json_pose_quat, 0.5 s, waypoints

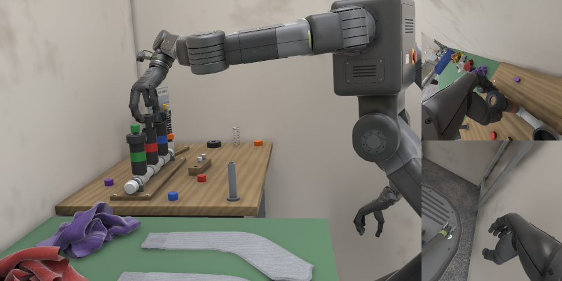R 59 -280 477, 0 0 -100, 100 0 0, 40, tips 15 20 124, 21 74 126, 4 75 125, -12 75 122, -28 77 109. L 563 305 991, -3 0 -100, -12 -99 0, 47, tips 15 -13 125, 24 -75 125, 6 -75 126, -10 -42 56, -22 -41 51. Base. Camera -281 1353 1180, 51 -84 -20, -86 -51 -6
{"right": {"position": [0.059, -0.280, 0.477], "rotation": [0.001, 0.707, 0.707, 0.002], "gripper": 0.040, "thumb": [0.015, 0.020, 0.124], "index": [0.021, 0.074, 0.126], "middle": [0.004, 0.075, 0.125], "ring": [-0.012, 0.075, 0.122], "little": [-0.028, 0.077, 0.109]}, "left": {"position": [0.563, 0.305, 0.991], "rotation": [0.000, 0.998, -0.061, -0.017], "gripper": 0.047, "thumb": [0.015, -0.013, 0.125], "index": [0.024, -0.075, 0.125], "middle": [0.006, -0.075, 0.126], "ring": [-0.010, -0.042, 0.056], "little": [-0.022, -0.041, 0.051]}, "base": [0.000, 0.000, 0.000]}

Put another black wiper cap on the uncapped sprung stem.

{"right": {"rotation": [0.000, 0.707, 0.707, 0.002], "index": [0.021, 0.075, 0.126]}, "left": {"position": [0.563, 0.306, 0.966], "rotation": [0.000, 0.998, -0.062, -0.021], "gripper": 0.032, "thumb": [0.016, -0.034, 0.122], "index": [0.023, -0.066, 0.124], "middle": [0.006, -0.064, 0.123], "little": [-0.021, -0.041, 0.051]}}
